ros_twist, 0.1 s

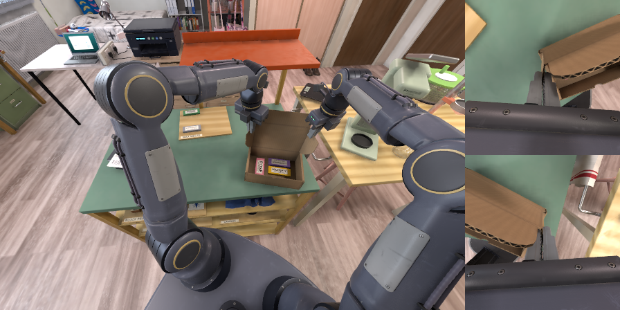R 581 -44 197, 9 10 -99, 74 -67 0, 2. L 509 177 197, 13 -3 -99, -23 -97 0, 2. Base. Camera 41 33 649, 56 27 -79, 43 -90 0

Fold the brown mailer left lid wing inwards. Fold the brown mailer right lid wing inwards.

right_twist: {linear: {x: -0.019, y: 0.009, z: 0.008}, angular: {x: 0.00, y: 0.01, z: -0.65}}
right_gripper: {position: 0.000}
left_twist: {linear: {x: -0.006, y: -0.014, z: -0.001}, angular: {x: 0.00, y: 0.01, z: 0.68}}
left_gripper: {position: 0.000}
cmd_vel: {linear: {x: 0.000, y: 0.000}, angular: {z: 0.00}}
